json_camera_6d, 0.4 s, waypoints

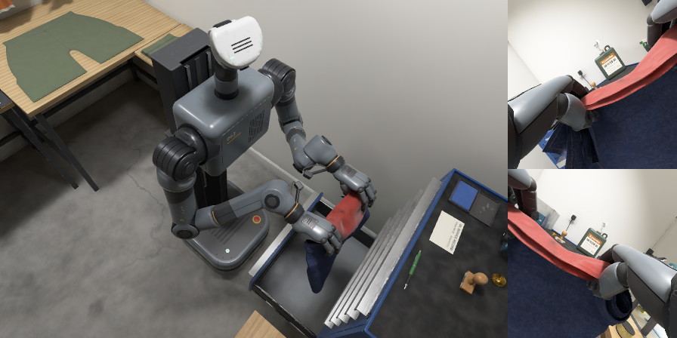R 226 221 915, 46 72 52, 64 14 -76, 1, tips 17 44 121, 25 62 125, 6 61 126, -13 51 119. L 335 113 987, 38 81 45, -63 -12 76, 3, tips 17 -43 121, 25 -62 125, 6 -63 124, -14 -58 122. Base. Camera 1880, 6 -53 -85
{"right": {"position": [0.226, 0.221, 0.915], "rotation": [0.615, -0.684, 0.394, 0.638, 0.138, -0.757], "gripper": 0.001, "thumb": [0.017, 0.044, 0.121], "index": [0.025, 0.062, 0.125], "middle": [0.006, 0.061, 0.126], "ring": [-0.013, 0.051, 0.119]}, "left": {"position": [0.335, 0.113, 0.987], "rotation": [-0.674, 0.574, -0.466, -0.634, -0.124, 0.763], "gripper": 0.003, "thumb": [0.017, -0.043, 0.121], "index": [0.025, -0.062, 0.125], "middle": [0.006, -0.063, 0.124], "ring": [-0.014, -0.058, 0.122]}, "base": [0.000, 0.000, 0.000]}

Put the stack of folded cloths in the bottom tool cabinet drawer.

{"right": {"position": [0.220, 0.274, 1.002], "rotation": [0.614, -0.684, 0.393, 0.637, 0.137, -0.758], "gripper": 0.000, "thumb": [0.022, 0.070, 0.106], "index": [0.023, 0.039, 0.115], "middle": [0.006, 0.047, 0.119], "ring": [-0.013, 0.051, 0.119]}, "left": {"position": [0.328, 0.166, 1.075], "rotation": [-0.674, 0.574, -0.466, -0.634, -0.125, 0.764], "gripper": 0.000, "thumb": [0.022, -0.071, 0.106], "index": [0.023, -0.040, 0.116], "middle": [0.006, -0.052, 0.120], "ring": [-0.014, -0.056, 0.121]}, "base": [0.000, 0.000, 0.000]}
